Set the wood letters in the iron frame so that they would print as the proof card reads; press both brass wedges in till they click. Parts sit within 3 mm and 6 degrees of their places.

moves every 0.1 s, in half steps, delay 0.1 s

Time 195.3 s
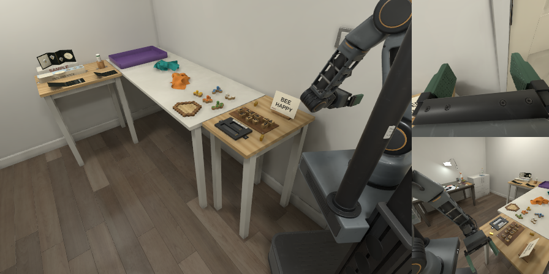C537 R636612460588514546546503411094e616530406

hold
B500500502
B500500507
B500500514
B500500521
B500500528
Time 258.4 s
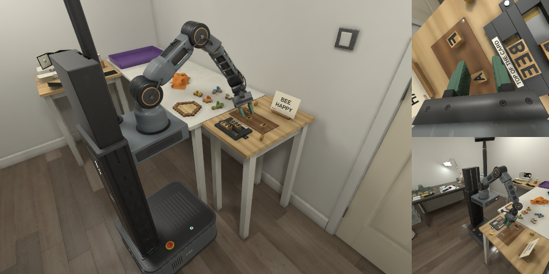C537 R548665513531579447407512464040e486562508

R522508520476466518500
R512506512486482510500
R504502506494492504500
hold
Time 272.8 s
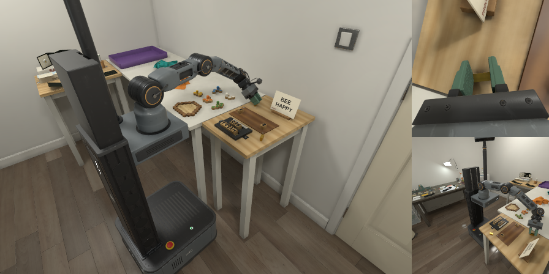C537 R570673561558573464447500415029e488597526

R482448462500504502500
R464464426500510502500
R454478404502514502500
R450490396502518502500
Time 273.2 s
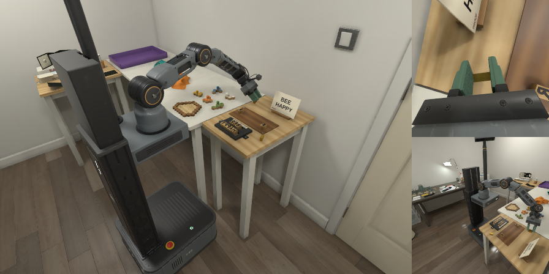C537 R565664551556574462444500417029e486577521

R448496394500520502500
R448498394498522502500
R448500394498524502500
R450504394498524502500
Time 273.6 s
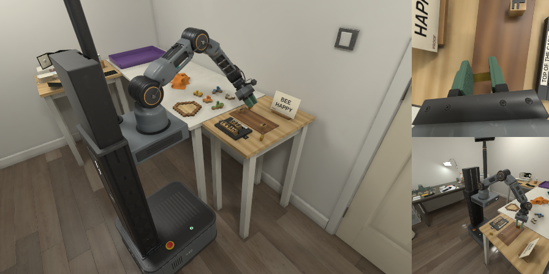C537 R554663529549574455433500426029e484564514

R450504396498522502500
R448506396498520500500
R452506404498518500500
R458508414498516500500
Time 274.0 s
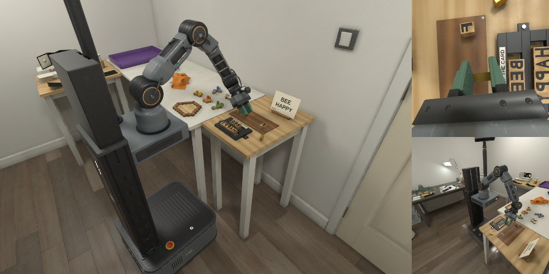C537 R543664508542574447422499437029e483556506

R470506438498512500500
R480506460
R490502482500502500500
hold
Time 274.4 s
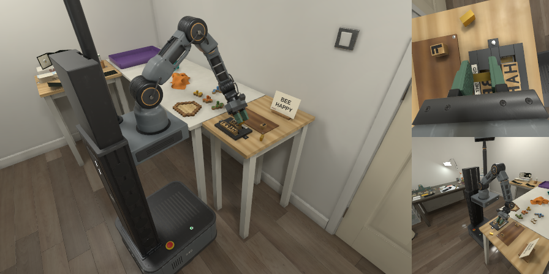C537 R537665496538574444418498442029e483554503

R500500500
hold
R500502500
R500512498
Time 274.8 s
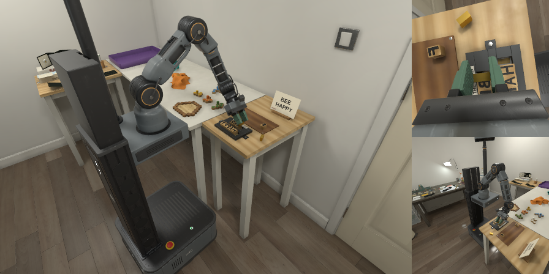C537 R537665496538574444418499442029e483554503

R502526498
R502530498498500498500
R500524500
R498518500
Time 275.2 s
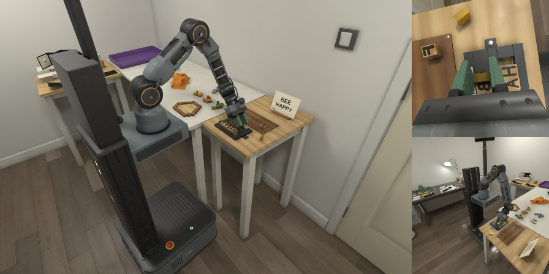C537 R537670495539573444418499442029e486558504

R500512500
R500508500
hold
hold
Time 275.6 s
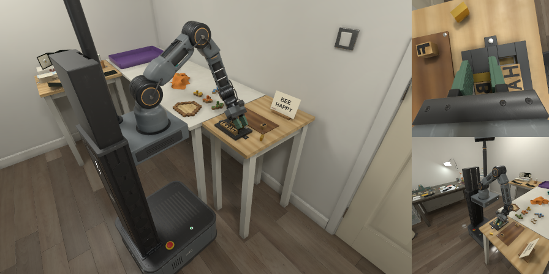C537 R537672496539573444418499442029e487559505

R500504498500500502510
R500504498502500502507
hold
R500504500500500500500
hold
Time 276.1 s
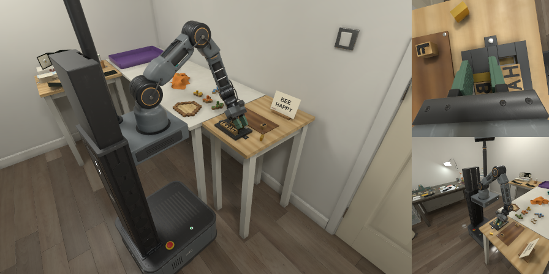C537 R537672495538574444418499442032e487559505

hold
R500486498
R502464498
R516450486502492502504
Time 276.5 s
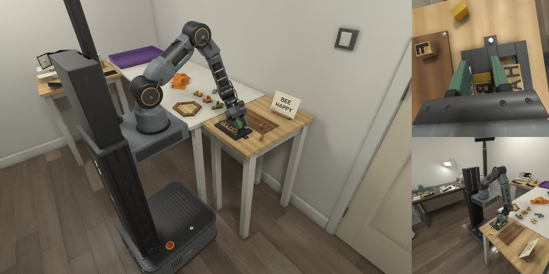C537 R537670495538573444418499442036e486557504

R544454462502476504500
R568472442504464504500
R578492434504458504500
R576506438502456502500
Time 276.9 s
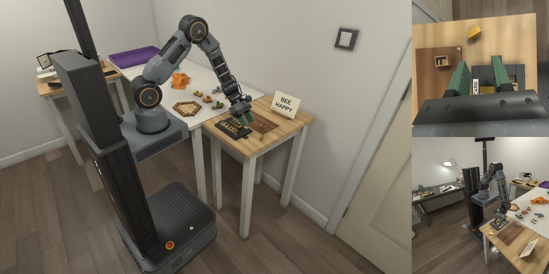C537 R547663487546576454430498428040e486552492

R568518444500460500500
R552522456500470498500
R534522470500480498500
R520516484
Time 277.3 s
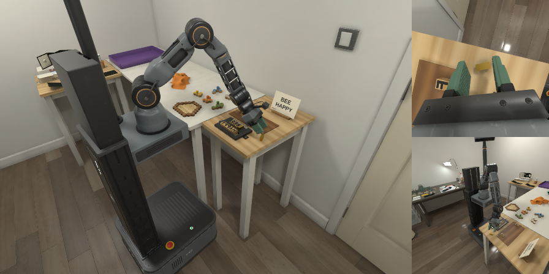C537 R560666476556576467450499413040e492555484

R508508494500496500500
hold
hold
hold
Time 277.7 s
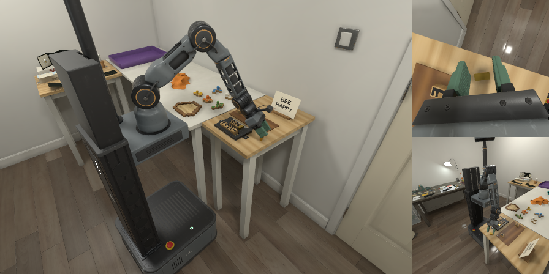C537 R562668475557576469453499412040e493556483

R498510504502500500500
R498518506
R498522506
R500518502500500500460
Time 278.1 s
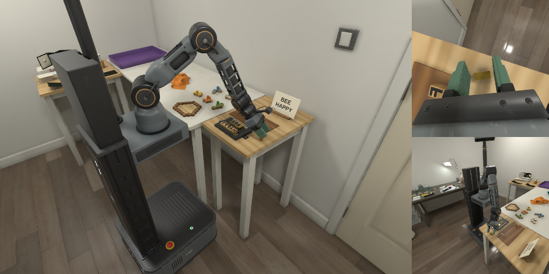C537 R561671476557577470453499411040e494558483

R500514500
R500510498
hold
hold
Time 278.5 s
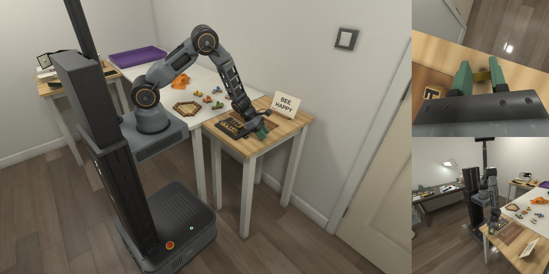C537 R561673476557577470453500412029e495559484

hold
hold
R500478500
R494454502500502500500
R466448510500512502500
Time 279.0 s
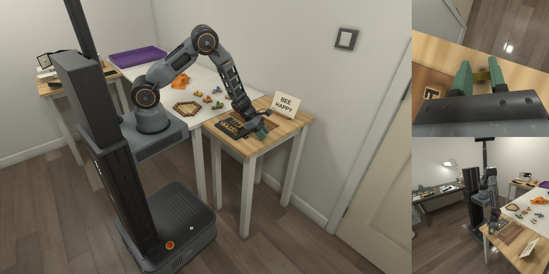C537 R561670476557577470453500412029e493556483

R434460520502526504500
R412478526502540502500
R404494526500546502500
R408506526498544502500
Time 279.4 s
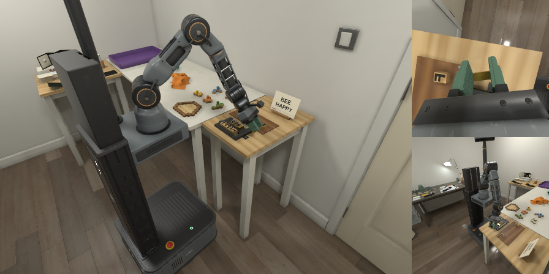C537 R547663480548578459436500423029e485549489

R418510524498538500500
R438510518498528498500
R460508512498518500500
R480506506
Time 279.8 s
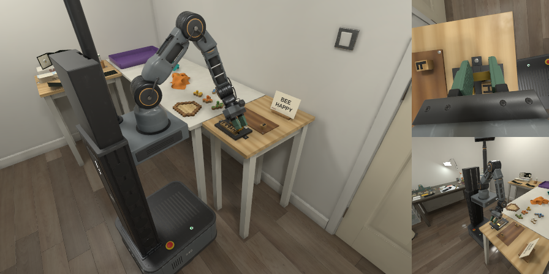C537 R532664484538576448419499441029e482549496

hold
hold
hold
R500514500
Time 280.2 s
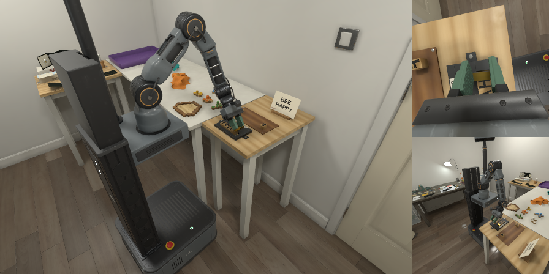C537 R531665484536577447418498443029e482549496

R500528500500498498500
R500530500
R500524500
R500518500
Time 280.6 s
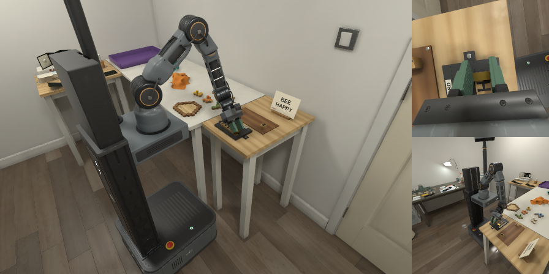C537 R531670484537576447419499442029e485553498

R500514500
R500508500
hold
hold
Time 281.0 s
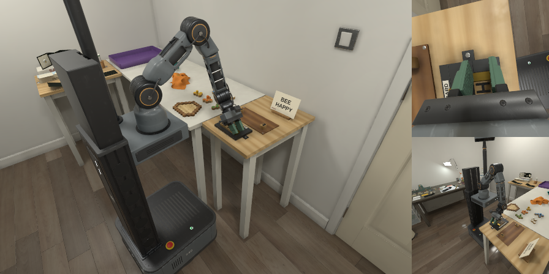C537 R531672484537576447419499442029e486554498

R500504500500500500510
R500504500500500500507
hold
hold
R500494500
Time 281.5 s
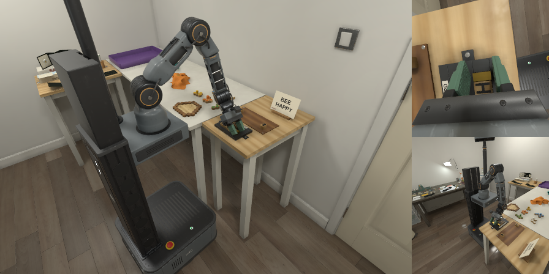C537 R531672484537576447419499442039e486555498

R500482500
R500476500
R500480500
R500490500
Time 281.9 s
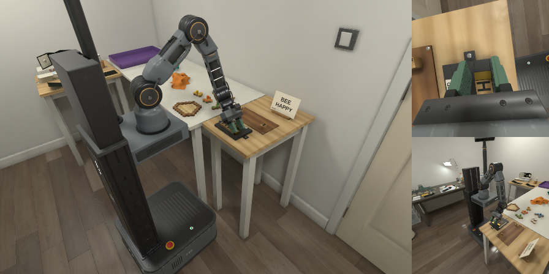C537 R531669484537576447419499442036e484552497

R500496500
hold
R500500500500500500474
hold
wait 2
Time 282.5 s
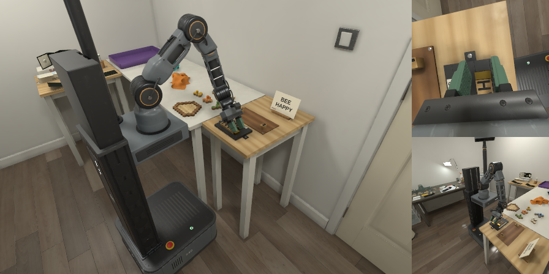C537 R531668484537576447419499442036e484551497

hold
hold
hold
hold
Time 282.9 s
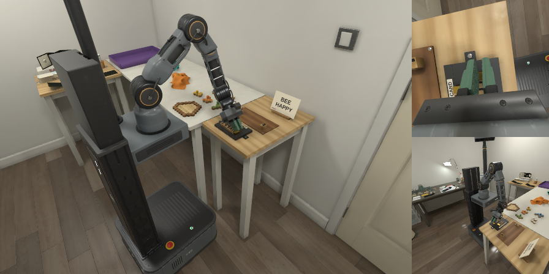C537 R531668484537576447419499442010e484551497

hold
R500508500
R500514500
R500516500
R500514500
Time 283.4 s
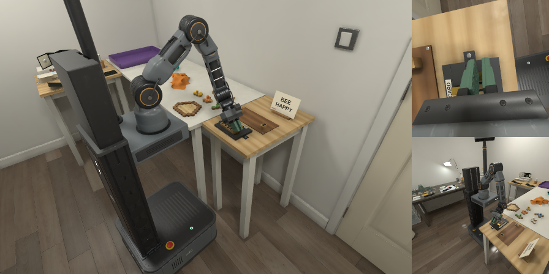C537 R531670484537576447419499442010e485553498

R500518500
R500522500
R500526498
R500526498
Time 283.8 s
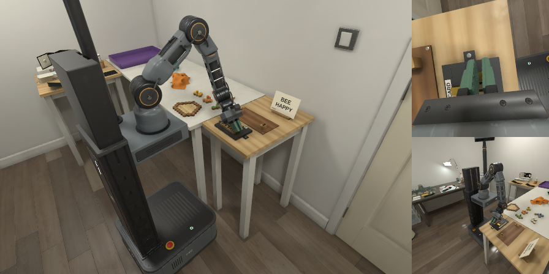C537 R531670484538575446419500442010e485553498

R500528498
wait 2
R500516498
R500504498
R500490498
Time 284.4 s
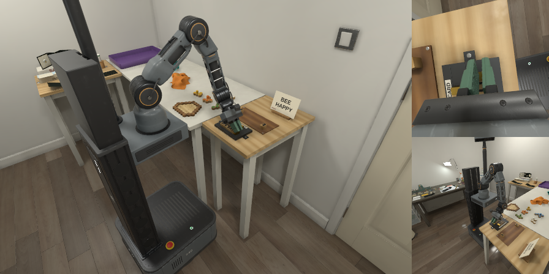C537 R531670484538576447419500442010e485553498

R502478504
R516476528
R530486554
R532502558
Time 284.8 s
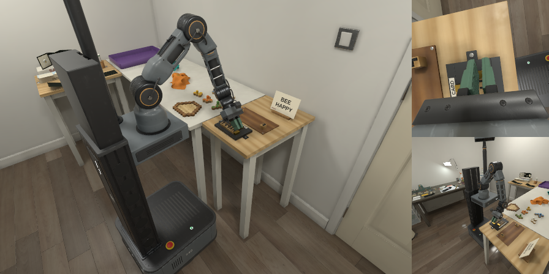C537 R533666488537576447419499442010e483552499

R524514544
R514518522
R506518508500500500500
R500518500
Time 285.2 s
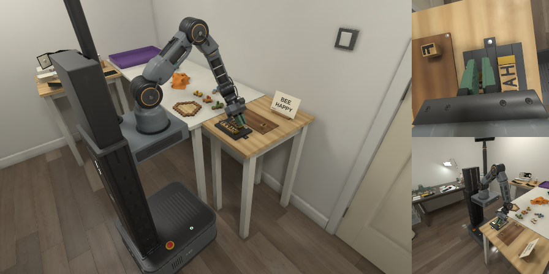C537 R537669496537576447419499442010e485556503

R500516500
R500518500
R500522500
R500526498
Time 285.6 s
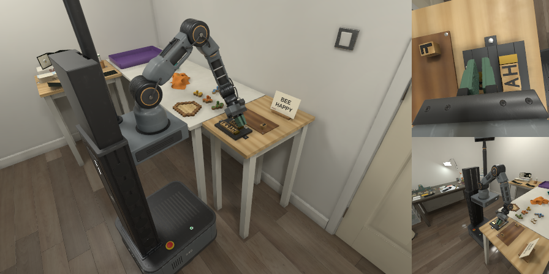C537 R537670496538576446418499442010e486557503

R500528498
hold
hold
R500528498502500504500
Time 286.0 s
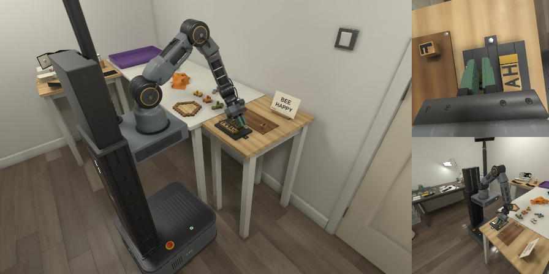C537 R537670496538575446418500442010e486557504

R500526498502500506500
R500514498
R500496496502500504540
R502472490502500502540
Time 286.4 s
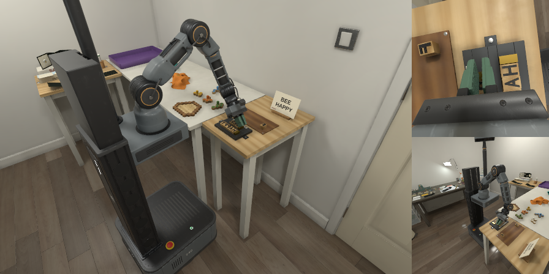C537 R537670496536577447418498442010e486557503

R504448478502500500540
R506436450500500500540
R510436422500502500540
R514446400500502500540
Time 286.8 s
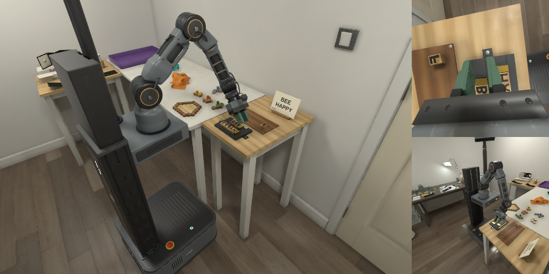C537 R539658486536577447418498442032e481547494

R514460392500500500540
R514474388498500500540
R514480388498500500540
R514484386498500500535
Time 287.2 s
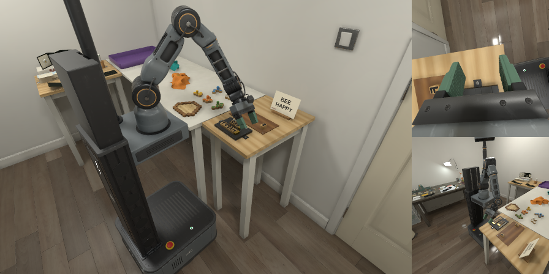C537 R541652463535577447418498442068e479542481

R514486384
R514490384
R514494386
R512496396
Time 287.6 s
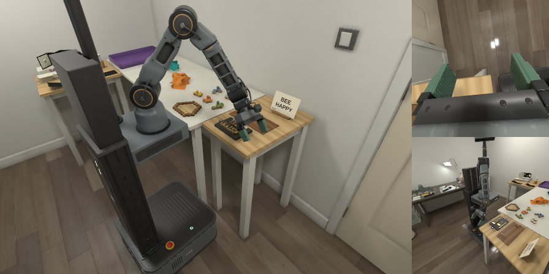C537 R544649439535577447418498442094e479541469

R510498408
R508498432
R506498456
R504500480
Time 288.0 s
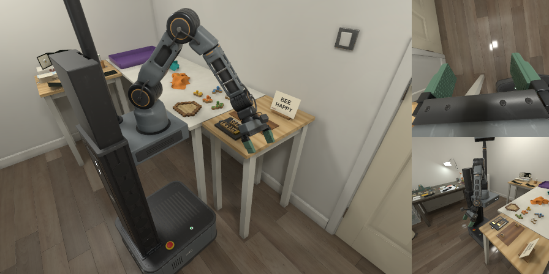C537 R546649424535577447418498442094e479542461

hold
R500500500
hold
hold
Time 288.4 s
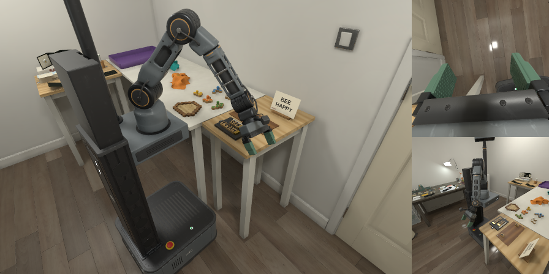C537 R546649423536577447418498442094e479543461

hold
hold
hold
hold
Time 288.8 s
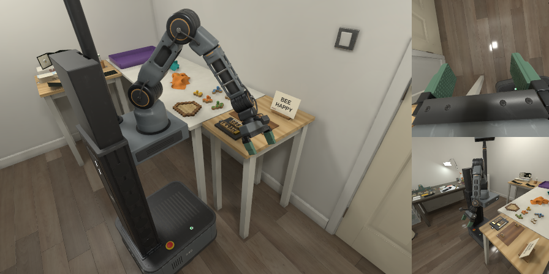C537 R546649423536577447418498442094e479543461

hold
hold
hold
hold
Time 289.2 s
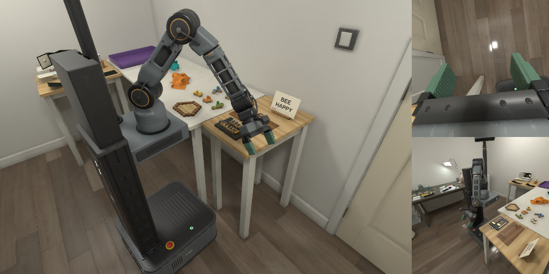C537 R546649423536577447418498442094e479543461

done
